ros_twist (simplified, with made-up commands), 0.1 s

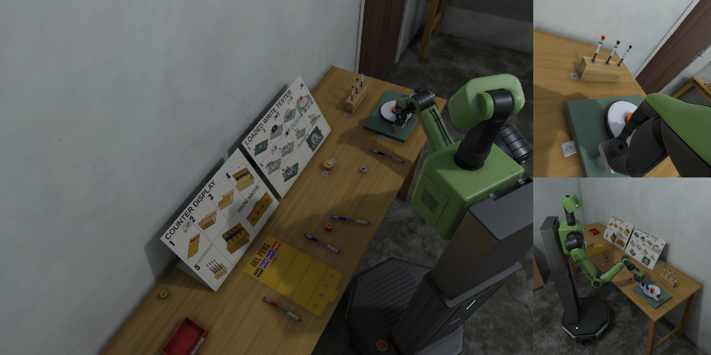R 539 -241 96, 0 1 -100, 94 -33 0, 12, tips 12 29 125, 15 65 125, 6 45 69, -10 42 62. Base. Camera -311 624 1294, 58 -17 -80, -42 -90 -11

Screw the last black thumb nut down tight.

twist: {linear: {x: 0.000, y: 0.000, z: 0.000}, angular: {x: 0.00, y: 0.00, z: 0.00}}
gripper: {position: 0.013}
thumb: {thumb_x: -0.021, thumb_y: -0.089, thumb_z: 0.019}
index: {index_x: -0.007, index_y: 0.089, index_z: 0.018}
middle: {middle_x: 0.000, middle_y: 0.000, middle_z: 0.000}
ring: {ring_x: 0.000, ring_y: 0.000, ring_z: 0.000}
cmd_vel: {linear: {x: 0.000, y: 0.000}, angular: {z: 0.00}}
